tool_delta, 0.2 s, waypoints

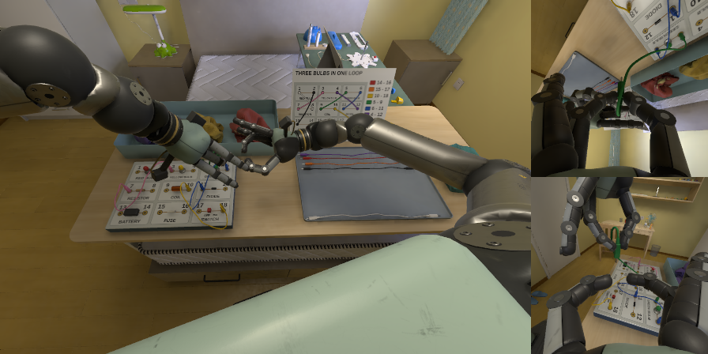R -59 406 358, -96 11 -25, -27 -19 94, 18, tips 0 -19 129, 23 100 132, 0 17 131, -23 103 129. L -117 377 332, 35 86 36, -70 -1 71, 5, tips 0 14 145, 23 -82 144, 0 -9 146, -23 -77 145. Base. Head -19 54. Camera 686, 0 81 58, 100 0 0

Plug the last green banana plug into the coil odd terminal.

R490516452516470442501t500499500i500503497m500500500r500500501 L539551509501500499495t500490496i500500500m500516493r500500500 B500499501 E500500
